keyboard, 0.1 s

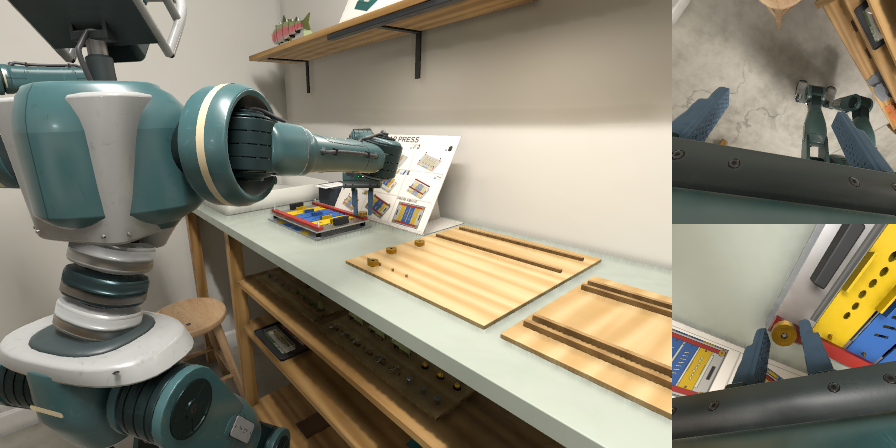R 72 272 1085, 0 100 1, -98 0 22, 32. L -617 92 1051, 0 100 0, 96 0 -29, 110. Base. Camera 327, -1 28 96, 100 3 0

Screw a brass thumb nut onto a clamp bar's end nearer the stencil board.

R> e2 x20
